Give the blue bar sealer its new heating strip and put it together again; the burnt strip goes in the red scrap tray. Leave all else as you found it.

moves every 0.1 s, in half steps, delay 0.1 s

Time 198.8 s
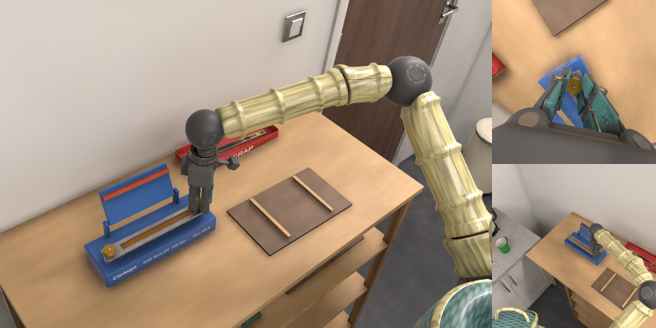C543 R494738468500600500476500403023e609660502

R500498497498610499500e500458463
R500498497500612500500
R500498497500610500500e500456456
R500498497500610500500
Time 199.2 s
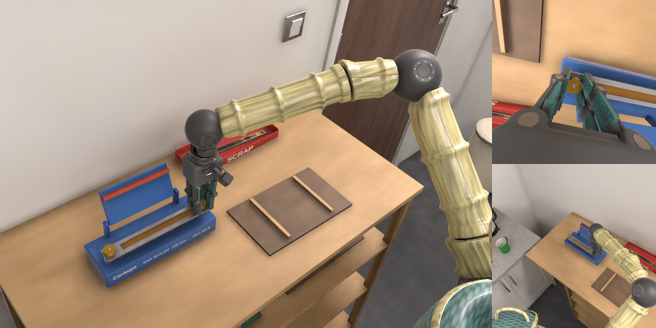C543 R494738468500600500413500451023e609651493

R500498497500610500500e496456448
R500498497500612500500
R500498497500610500500e493456438
R500498497500610500500
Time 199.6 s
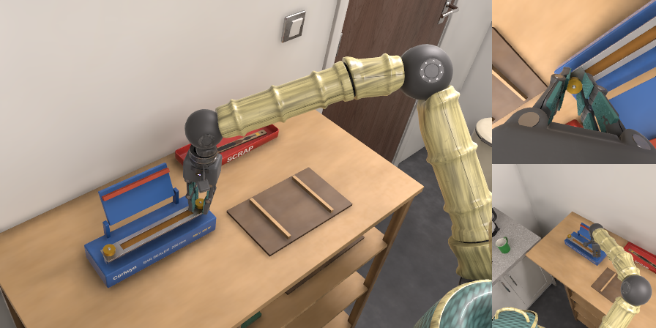C543 R494738468500600500405500531023e608641482

R500498497500610500500e489458430
R500498497500608500500
R500498497500586500500
R500498497500556500500e484472430
